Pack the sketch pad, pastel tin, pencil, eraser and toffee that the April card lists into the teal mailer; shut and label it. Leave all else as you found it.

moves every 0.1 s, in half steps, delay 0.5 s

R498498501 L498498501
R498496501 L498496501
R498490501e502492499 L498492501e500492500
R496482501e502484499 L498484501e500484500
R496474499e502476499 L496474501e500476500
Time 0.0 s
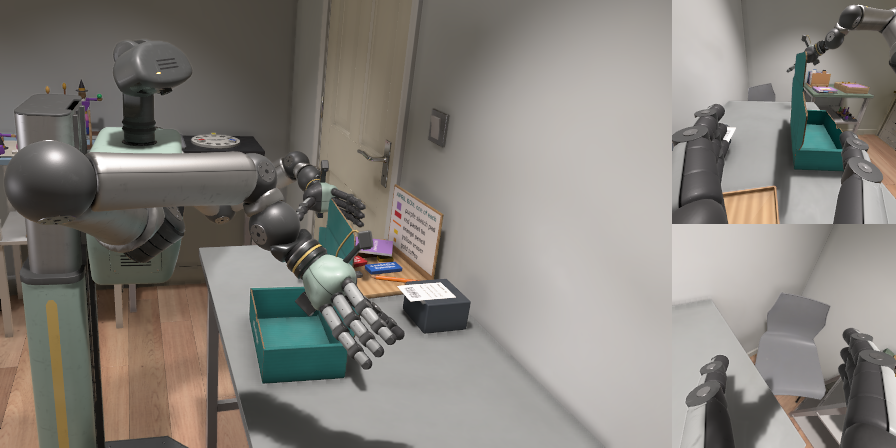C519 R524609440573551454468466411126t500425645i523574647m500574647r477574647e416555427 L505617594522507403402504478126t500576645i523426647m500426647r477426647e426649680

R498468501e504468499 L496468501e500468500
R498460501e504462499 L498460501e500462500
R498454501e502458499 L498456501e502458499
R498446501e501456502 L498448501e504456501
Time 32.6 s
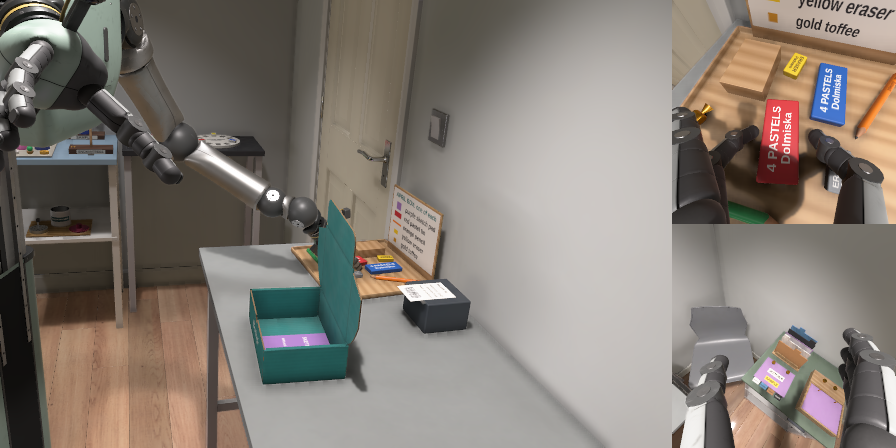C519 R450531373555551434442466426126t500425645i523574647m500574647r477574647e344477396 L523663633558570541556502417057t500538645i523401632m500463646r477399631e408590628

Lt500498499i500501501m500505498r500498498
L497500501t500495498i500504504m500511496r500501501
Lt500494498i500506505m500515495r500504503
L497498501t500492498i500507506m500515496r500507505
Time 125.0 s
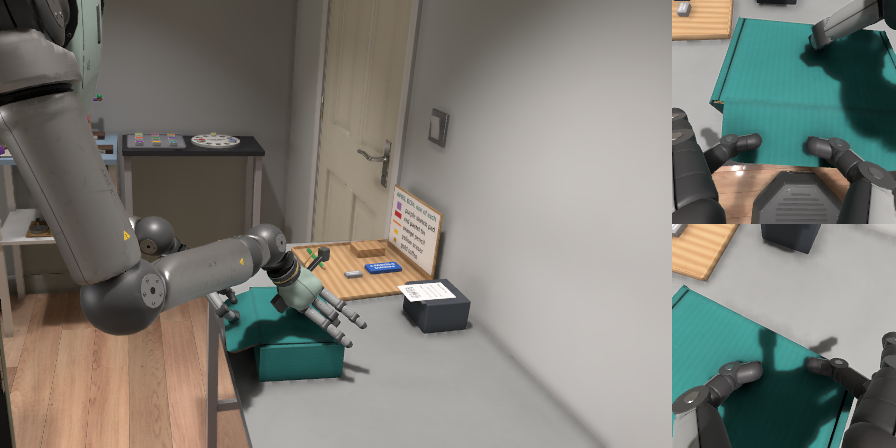C519 R502648524549580535567491427045t500469627i523602629m500531630r477602629e438588422 L461654534570569516522500402045t500532628i523397629m500469630r477397629e356585571

Lt500504505m500499502
Rt500496503
Rt500496504 Lt500505506
hold
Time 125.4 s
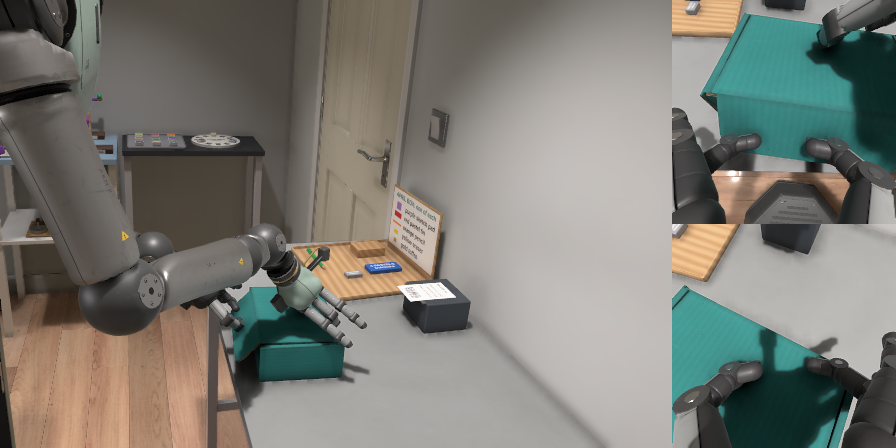C519 R502648524549580535567491427045t500469628i523602629m500531630r477602629e438588422 L463657534572566520528499404043t500530626i523397629m500469630r477397629e357587567

Rt500495504
Lt500506505
hold
hold
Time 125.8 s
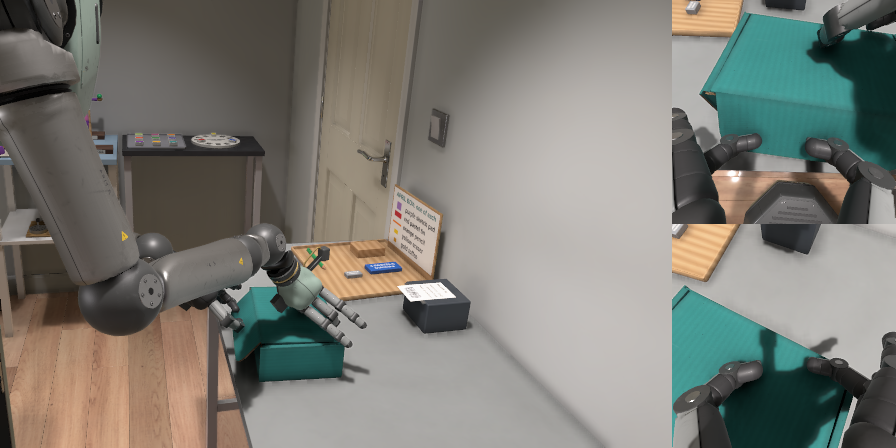C519 R502648524549580535567491427045t500469628i523602629m500531630r477602629e438588422 L463657534572566520527499404043t500531627i523397629m500470630r477397629e356587567

Rt500495503 Lm500499500
hold
hold
L496508505505502496500t500504504m500501499
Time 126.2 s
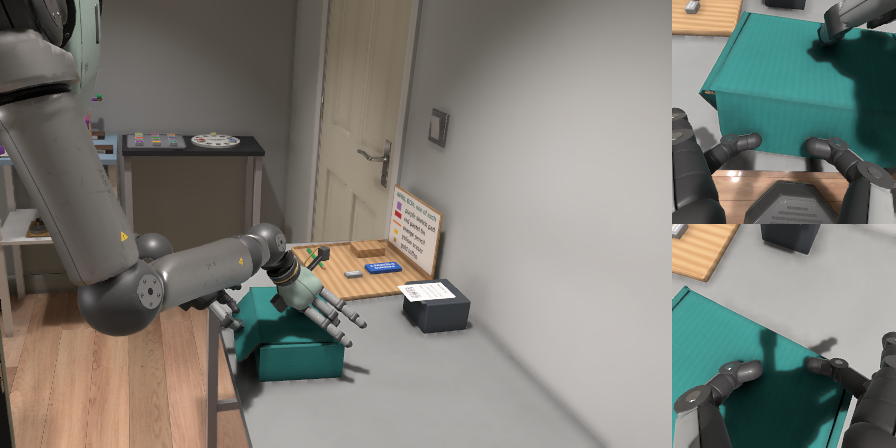C519 R502648524549580535567491427045t500468629i523602629m500531630r477602629e438588422 L463657534572566519527499404044t500531628i523397629m500469631r477397629e356587567

R501512498t500494503 L483508502506508489500m500501499
R506500499 L470510500505512486500
R512488501496500499500 L461508499505516484500e481484526
R524478508498498503500t500496502 L462504497505516484500t500501501e484484525
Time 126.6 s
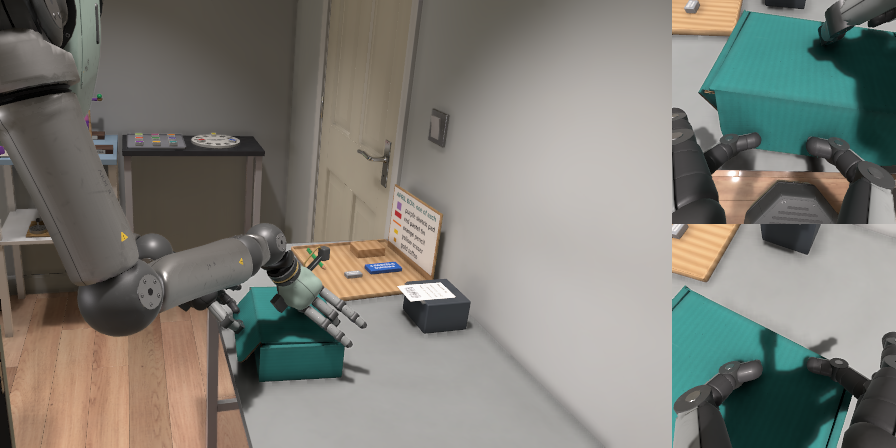C519 R502648524549580535567491427045t500468629i523602629m500531630r477602629e438588422 L463657534572566519527499404046t500532628i523397629m500468631r477397629e357587567

R540476513498496506500t500501499 L471500498504512485500t500500499e489488514
R562488514497492510500t500504498 L499496502504506485500
R580502517497488518500 L526492505502502484500t500498498
R577514520498486519500t500503498 L542484507502500481500t500498498
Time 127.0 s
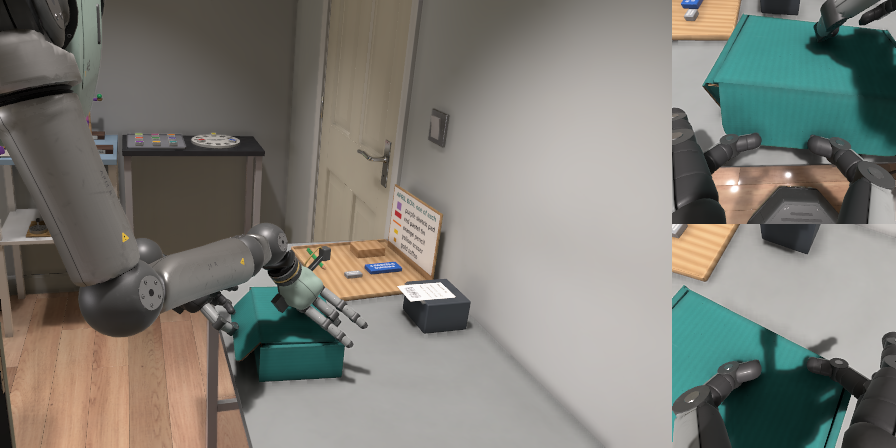C519 R503648524548581534568491427048t500465630i523602629m500531630r477602629e438588422 L458659534579560516520499402048t500535631i523397629m500469631r477397629e352584572

R563522519498488516500 L540474507503500482500
R533536510498494509500 L522458504503500490500
R507546500500498503500 L506444499
R495546494 L498440499i500499499e495488524
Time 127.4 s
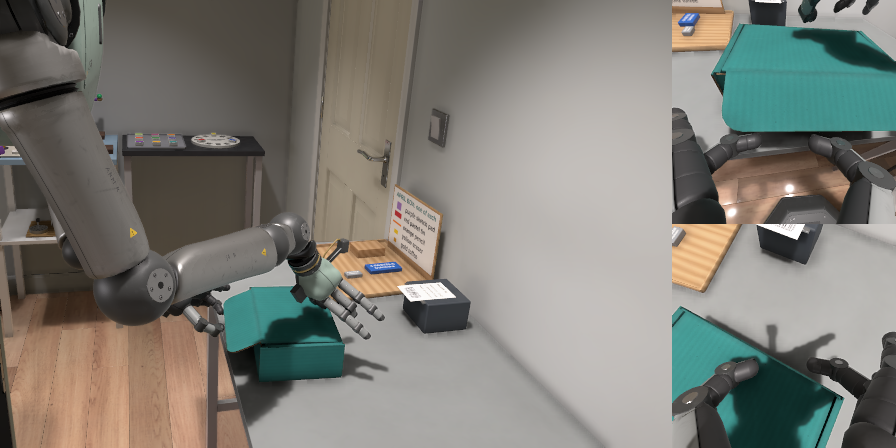C519 R515645527541584535572494430048t500465630i523602629m500531630r477602629e443586434 L455658534586550511512500401048t500535631i523397629m500469630r477397629e352583573

R495534496 L503442500i500500499e499490524
R497520498 L510444500e500492520
L508446499i500499499e498492516
L488456496506502499500i500498498
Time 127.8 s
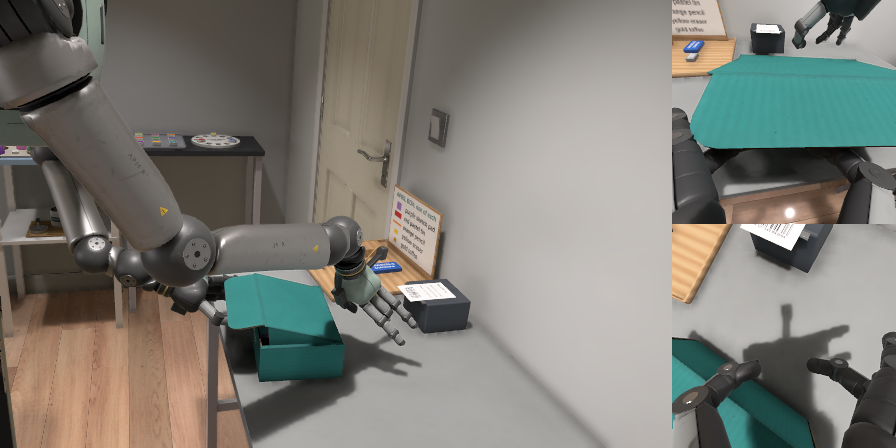C519 R526652531530588536577500436046t500467629i523602629m500531630r477602629e450581445 L463651536591541511512500401046t500533629i523397629m500469630r477397629e353583574

L460470490513504500500
L438486486520508503500i500496497
L433496483528510503500
R500498497 L456496485530512503500i500497497
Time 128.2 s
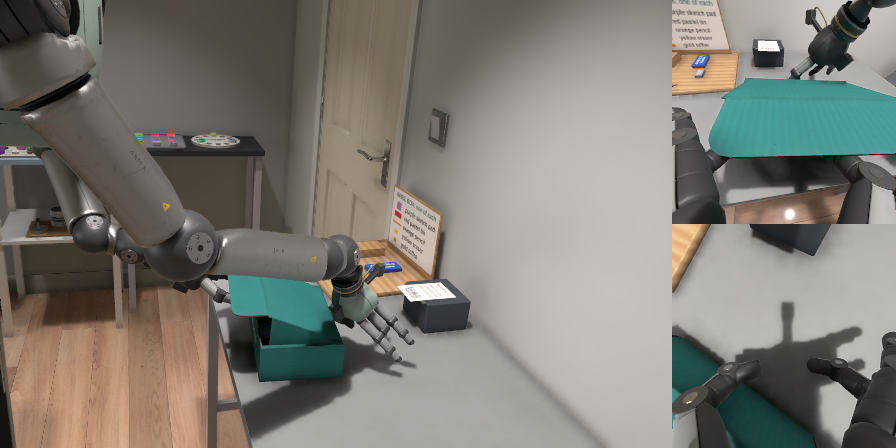C519 R525658531530588536577500436046t500467629i523602629m500531630r477602629e450580446 L464638536591541512512500401046t500533629i523400632m500469630r477397629e352581579

L487488488535512504500i500499499
L504484491535512504500
L507484490534512505500
L506482492535512504500e512508497
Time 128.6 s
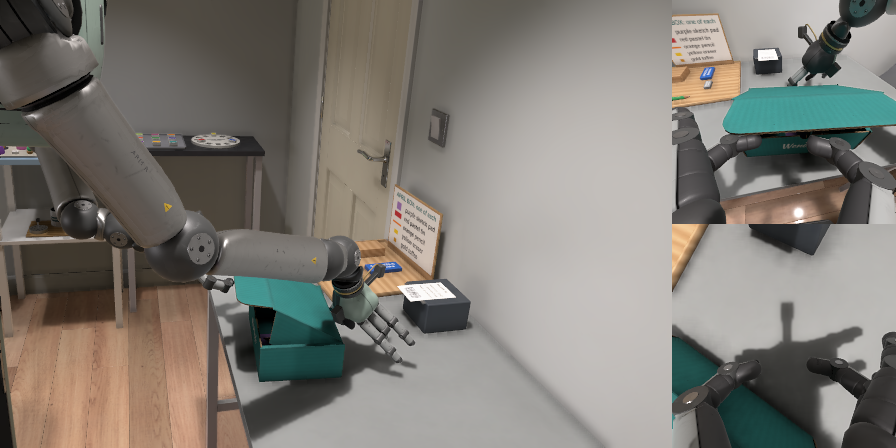C519 R525658531530588536577500436046t500467629i523602629m500531630r477602629e450580445 L455633534590541512508512401046t500533629i523399631m500469630r477397629e346578579

L504482491535514504500
L504484491535514504500
L504484491535512504500
L506482492534512505500
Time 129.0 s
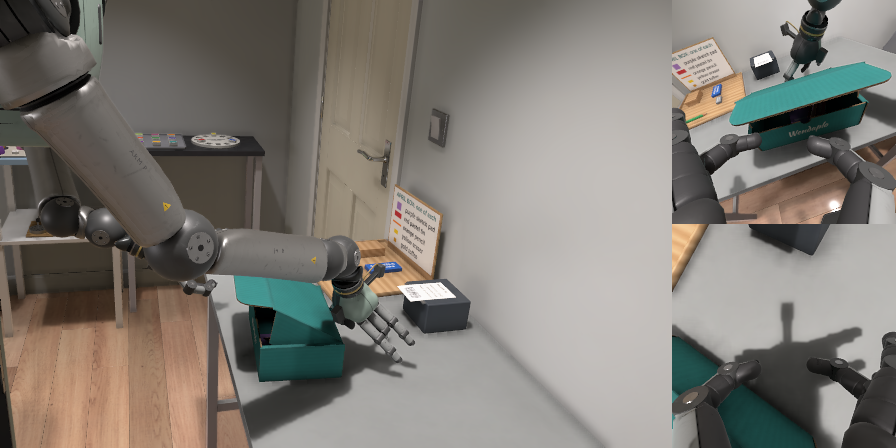C519 R526658531530588536577500436046t500467629i523602629m500531630r477602629e450580446 L452631532591540514499534406046t500533629i523397629m500469630r477397629e345578578

L507482490534512505500
L506482489535512504500
L504482491535514504500
L504482491535514504500
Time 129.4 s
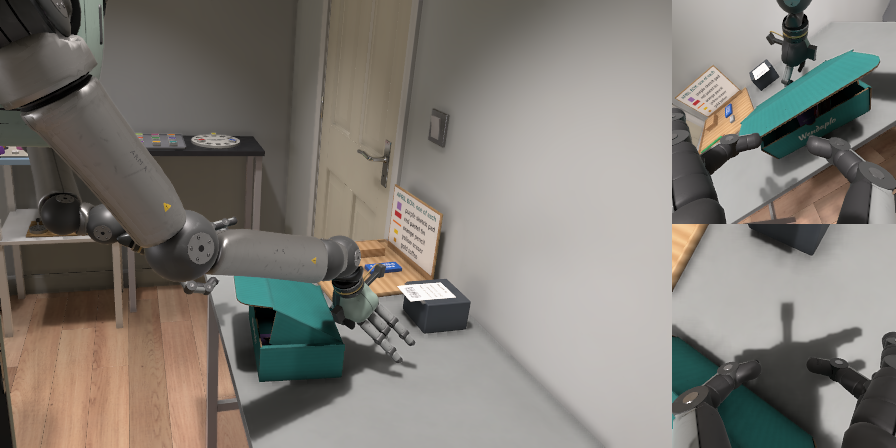C519 R526658531530588536577500436046t500467629i523602629m500531630r477602629e450580445 L453627530591539516488560421046t500533629i523397629m500469630r477397629e347580576

L506482492535512504500e492504484
L506482492532512504500e490502483
L504484491532512504500
L504484491535512504500
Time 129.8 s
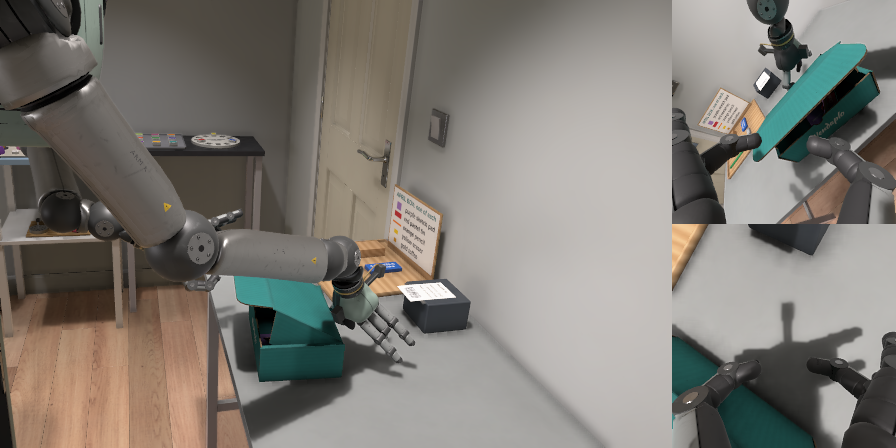C519 R526658531530588536577500436046t500467629i523602629m500531630r477602629e450580445 L455623529591538518479578441046t500533629i523397629m500469630r477397629e348581574

L504484491535514504500
L503486492528512503500
L504488495520508503500
hold
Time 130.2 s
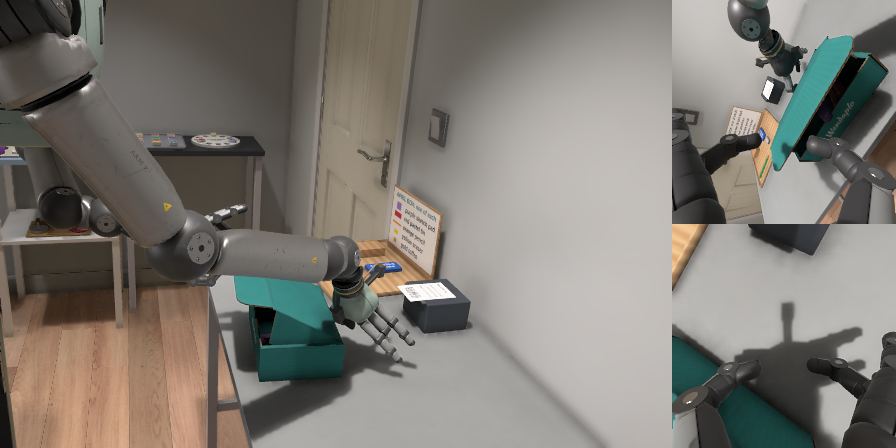C519 R526658531530588536577500436046t500467629i523602629m500531630r477602629e450580445 L456620527591536519473589462046t500533629i523397629m500469630r477397629e347582572

L500496497503500500500
hold
hold
L510506503500500497500
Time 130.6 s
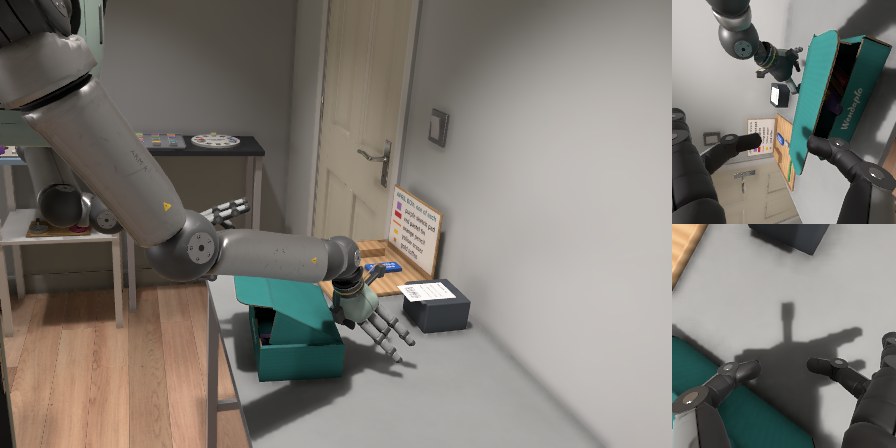C519 R526658531530588536577500436046t500467629i523602629m500531630r477602629e450580446 L458616526592534519467594490046t500533629i523397629m500469630r477397629e349583571

L522510504502500494500
L526508505
L525504504501500498500
R498498499 L522502504
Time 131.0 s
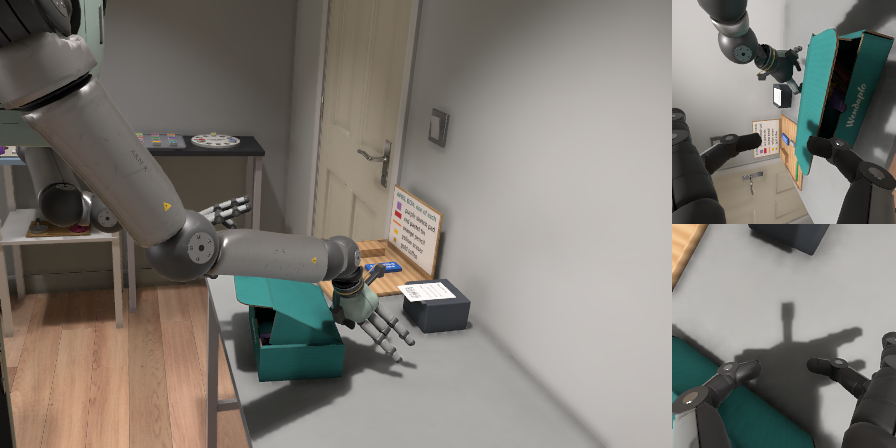C519 R526658531530588536577500436046t500467629i523602629m500531630r477602629e450580445 L458616526592534519467594493046t500533629i523397629m500469630r477397629e349583570

L519504504
L518508503
L519514502500500500500
L519518502t500499500
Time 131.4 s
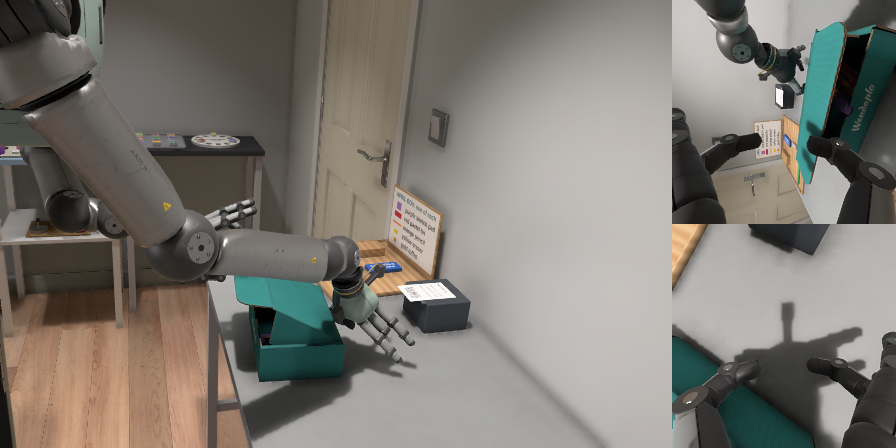C519 R526658531530588536577500436046t500467629i523602629m500531630r477602629e450580445 L463617527593531520470595494046t500533629i523397629m500469630r477397629e352584570

L519518502499500502500
L520518503e522506501
L520516503e523506502
Rt500498500 L519516504500500500500
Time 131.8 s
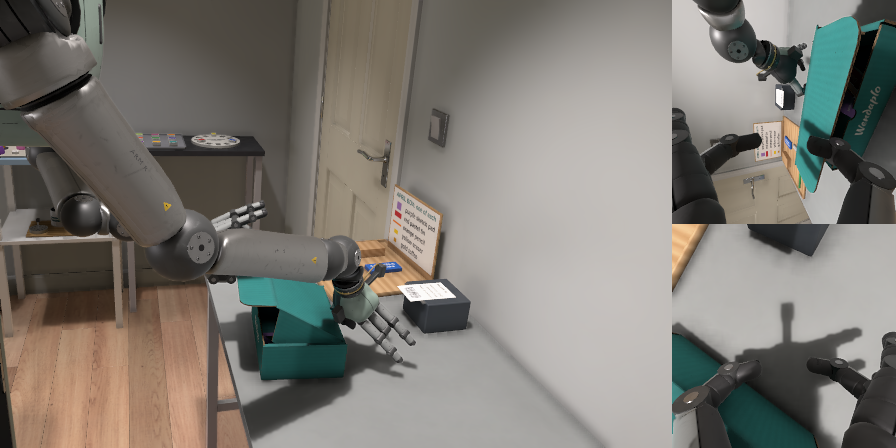C519 R526658531530588536576500435046t500468629i523602629m500531630r477602629e451580446 L467619528593532520469595494046t500533629i523397629m500469630r477397629e355585570

L519516504
L518516503
Rt500498500 L516516502
hold
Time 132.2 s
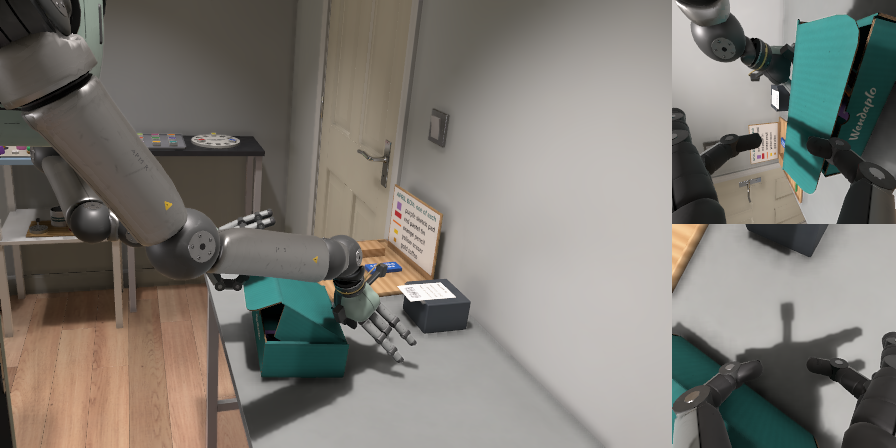C519 R526658531530588536576501435045t500468629i523602629m500531630r477602629e451580446 L470623528592533519467594493046t500533629i523397629m500469630r477397629e358586570

Rt500498500 L504502501500500500500
hold
hold
L511502496501496498500
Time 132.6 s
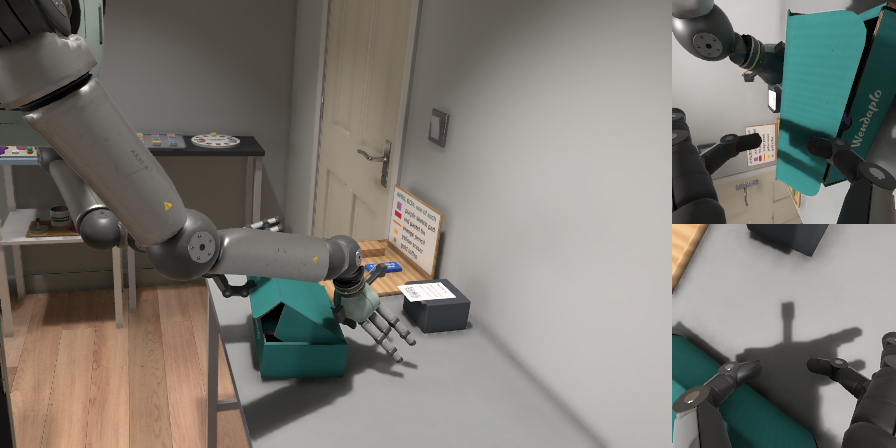C519 R526658531530588536576501435045t500468629i523602629m500531630r477602629e451580446 L474627529592534519466594493046t500533629i523397629m500469630r477397629e360587569

L520506490500492500500
Rt500498501 L524508485499492502500
L524510485499492504500
L521514488498494513500
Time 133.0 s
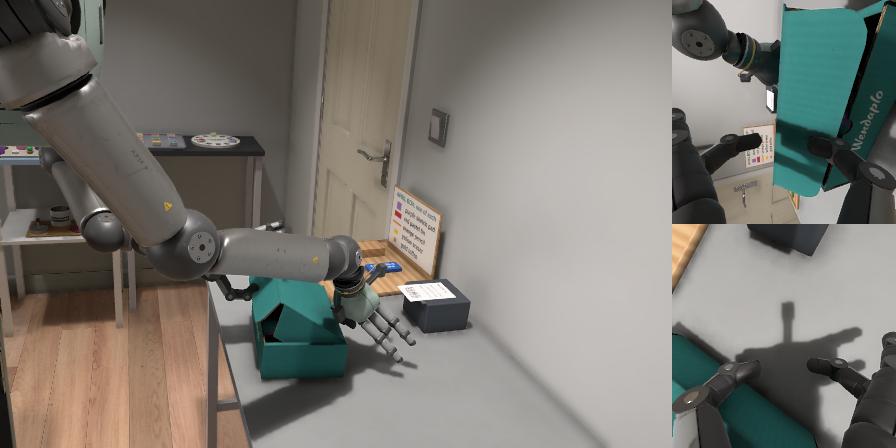C519 R526658531530588536576501436046t500467629i523602629m500531630r477602629e451580446 L475629529592535519466594493046t500533629i523397629m500469630r477397629e361587569

L516516492494496521500
L514518498492498527500
Rt500499501 L512520501490500530500t500503503
L510520500489500534500e527504498
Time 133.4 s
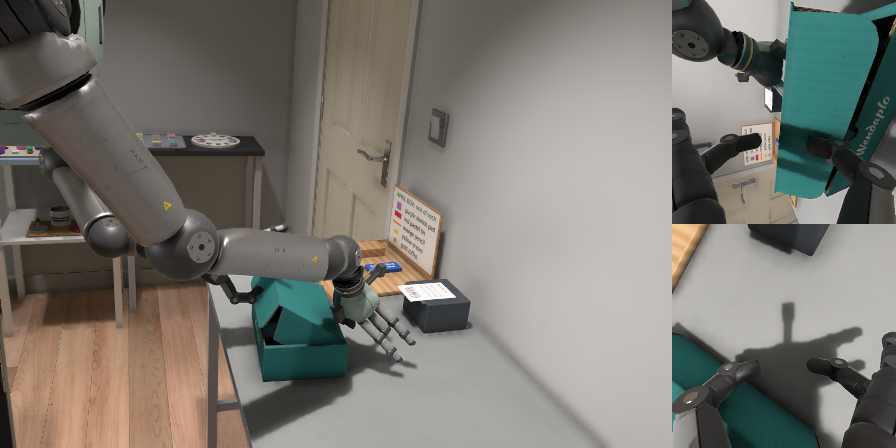C519 R526658531530588536576501436047t500467629i523602629m500531630r477602629e451580446 L478630528590537524464593491044t500531628i523397629m500469630r477397629e364590562

L509520502490500537500e532506494
L507520500491500536500t500503503e532506491
L503518500489500534500e533506490
Rt500500501 L500516500489498534500e532504487
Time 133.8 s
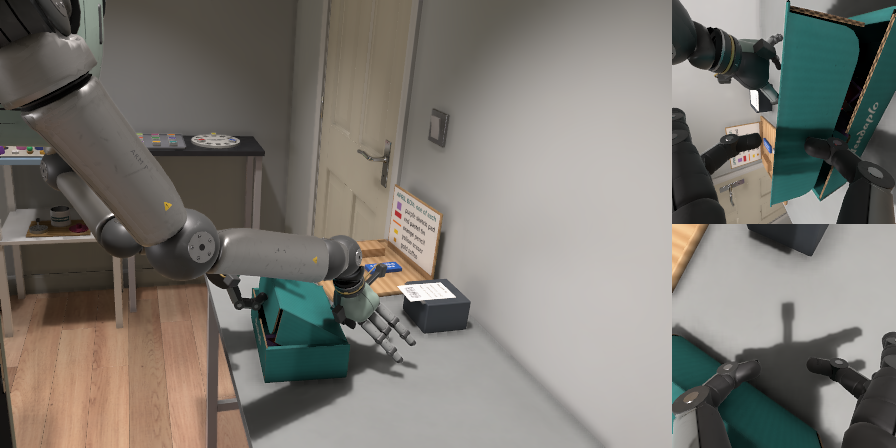C519 R526658531530588536576501435047t500466629i523602629m500531630r477602629e451580446 L481634527581553524449585486043t500530627i523397629m500469630r477397629e367591559

L498514499489500534500
L497512498493500530500
L496510499494500521500t500495499i500502502m500506499r500502502
L498506499496500512500t500494498i500505504r500505504
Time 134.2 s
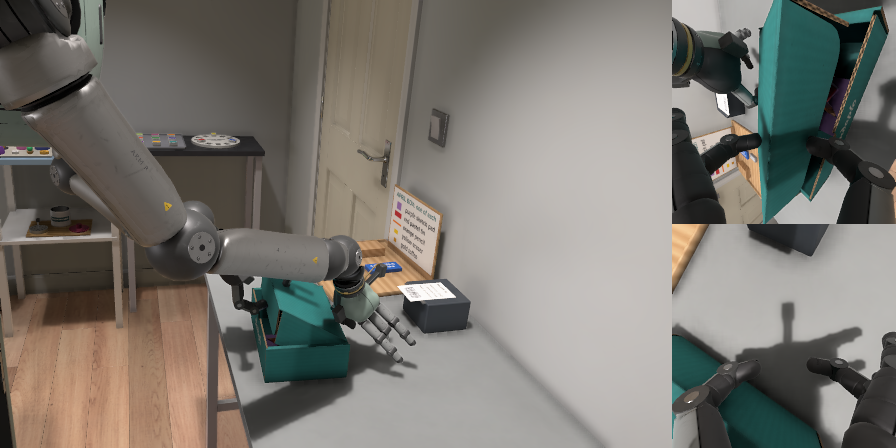C519 R526658531530588536576501436047t500466630i523602629m500531630r477602629e451580446 L482640527564574519428567480046t500533630i523397629m500469630r477397629e373592558

Li500506505r500506505
L498500499r500506505
Rt500501500 Li500505504r500505504
Lt500497499m500504500
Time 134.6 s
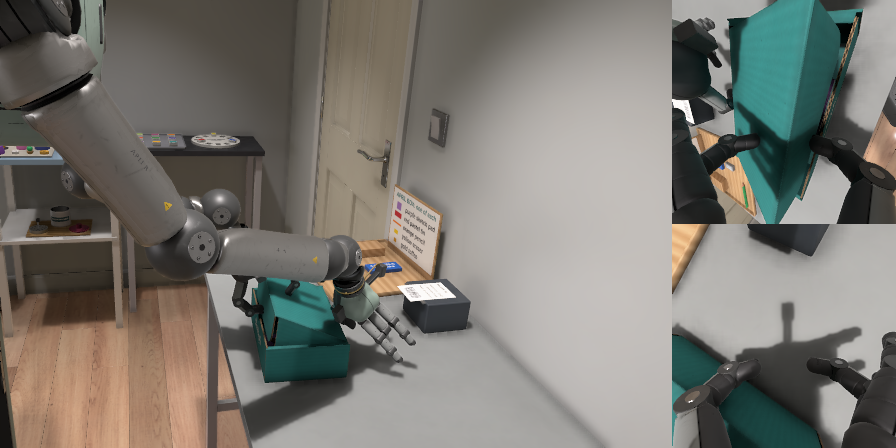C519 R526658531530588536577501436047t500466631i523602629m500531630r477602629e451580446 L481643527546588513415547475051t500536631i523397629m500468630r477397629e379593555

L492502497t500499500i500501500m500501500r500499499
L485504496t500501501i500497498m500499500r500497497
L482504494
L480504493501500498500t500502502m500501501
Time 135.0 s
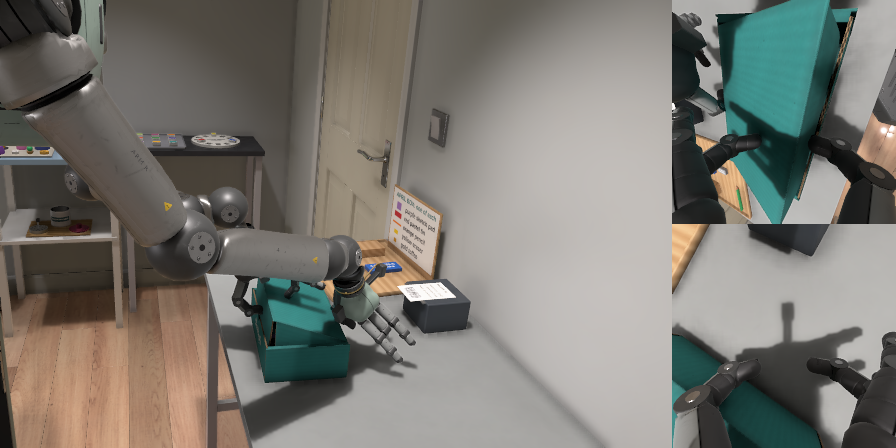C519 R526658531530588537577501436047t500466631i523602629m500531630r477602629e451580446 L481643527542590512414544475047t500535631i523403634m500469630r477403634e380593555

L479504494t500502502m500502501
R498496499 L479506494t500504505i500500499m500502504
R501480498 L482512494500500500500t500504505i500499499m500502506
R504460501e509498492 L482518494t500502503i500500499m500503506
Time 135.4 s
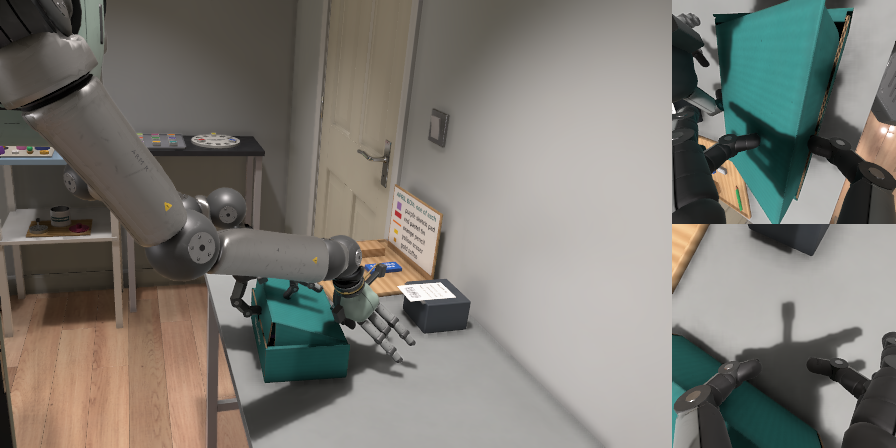C519 R526658531530588536577501436046t500467631i523602629m500531630r477602629e450580446 L480644526543590512414544475051t500534631i523403634m500466631r477404634e378593555

R502436501t500500498 L485526494i500499499m500504505
R497420500 L489532494i500499499m500505503
R495432496 L492528497i500499499m500506501
R495454496 L494522498t500501500i500499499m500506499
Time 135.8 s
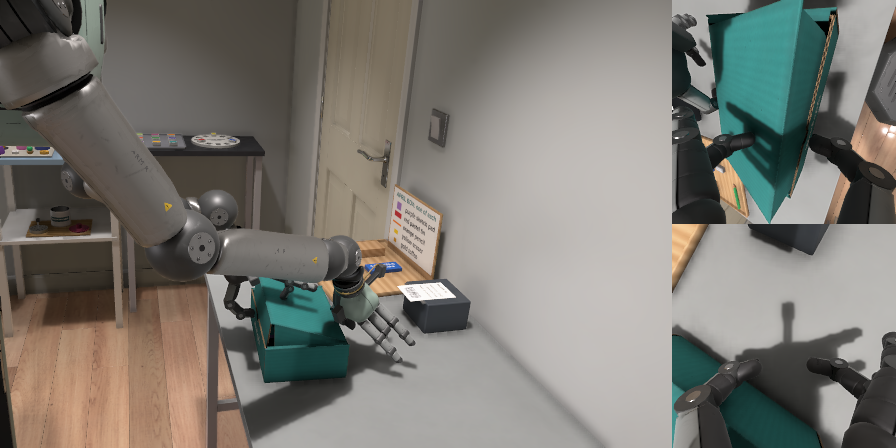C519 R526657531530588536577501436046t500467631i523602629m500531630r477602629e450580445 L476645525544589513414545475059t500537634i523403634m500461634r477402633e376593556

R497478500 L494520498i500499499m500507498
R500492500 L496518499i500499499
R500498500 L496516499m500508498
hold
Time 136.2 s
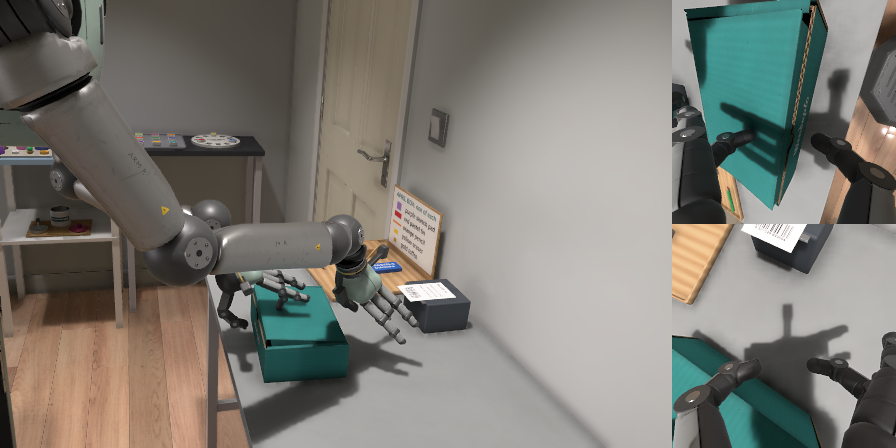C519 R526643531530588536577500436046t500467629i523602629m500531630r477602629e449581443 L474651525544589513414546475060t500539637i523406636m500461640r477402633e371593553

Li500496497m500511499
Lm500512499
Lm500512500
Lm500513500
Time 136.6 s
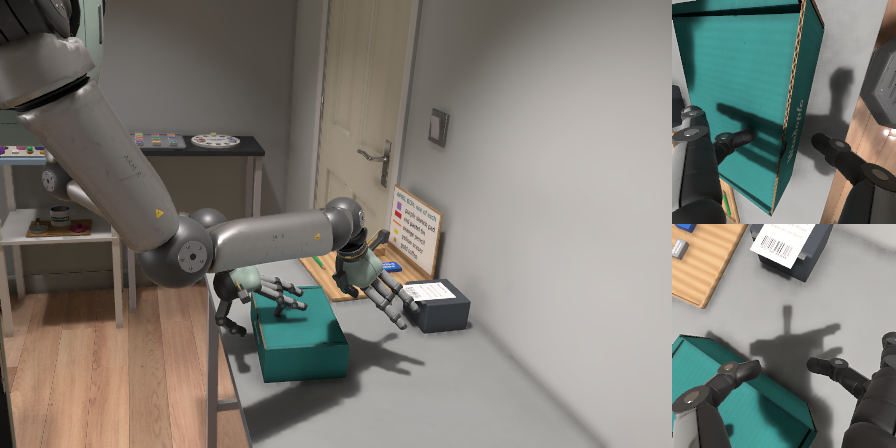C519 R526639530530588536577500436046t500467629i523602629m500531630r477602629e449581443 L474653524545588513415547475063t500540637i523409638m500459637r477402633e370593551

R497496500
Li500498498m500514500
Lm500515500
Lm500516500
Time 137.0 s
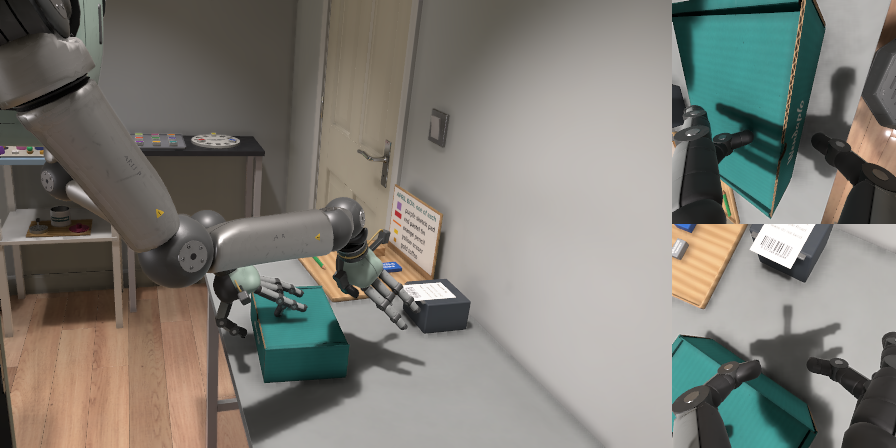C519 R526639530530588536577500436046t500467629i523602629m500531630r477602629e449581443 L474654524545588513415547475062t500540637i523409639m500460636r477402633e370593551

Li500495497
Li500494495m500517499
R501496488 Lm500517499
R506494472 Li500495496
R508492449500498500500 L492502497t500496495i500491493m500510495r500495496
